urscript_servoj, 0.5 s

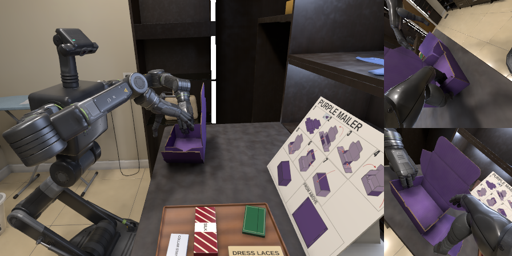R joints 114 52 -87 117 83 -65 46, 474 -121 144, 4 13 -99, 90 43 9, 96, tips 15 -17 120, 21 111 121, 4 112 122, -13 112 119, -28 110 98. L joints 102 50 -92 106 108 -53 -40, 481 114 38, 21 -2 -98, -4 100 -3, 4, tips 15 -38 123, 23 -57 124, 6 -57 125, -10 -43 56, -22 -42 51. Torso joints 229. Base. Camera 665 -903 484, -14 91 -39, 99 13 -4
servoj([1.9904, 0.9123, -1.5209, 2.0449, 1.4524, -1.1344, 0.8070]) # right
rq_move(0) # right
set_thumb([0.015, -0.017, 0.120]) # right
set_index([0.021, 0.111, 0.121]) # right
set_middle([0.004, 0.112, 0.122]) # right
set_ring([-0.013, 0.112, 0.119]) # right
set_little([-0.028, 0.110, 0.098]) # right
servoj([1.7758, 0.8791, -1.6107, 1.8528, 1.8854, -0.9195, -0.7030]) # left
rq_move(244) # left
set_thumb([0.015, -0.038, 0.123]) # left
set_index([0.023, -0.057, 0.124]) # left
set_middle([0.006, -0.057, 0.125]) # left
set_ring([-0.010, -0.043, 0.056]) # left
set_little([-0.022, -0.042, 0.051]) # left
set_torso([0.229])
set_base([0.000, 0.000, 0.0000])

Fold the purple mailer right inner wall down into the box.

servoj([1.9413, 0.9521, -1.4622, 1.9577, 1.6492, -1.0711, 0.4785]) # right
servoj([1.7739, 0.8779, -1.6118, 1.8517, 1.8852, -0.9185, -0.7027]) # left
rq_move(255) # left
set_thumb([0.017, -0.055, 0.117]) # left
set_index([0.022, -0.050, 0.122]) # left
set_middle([0.005, -0.048, 0.120]) # left
set_little([-0.021, -0.042, 0.052]) # left
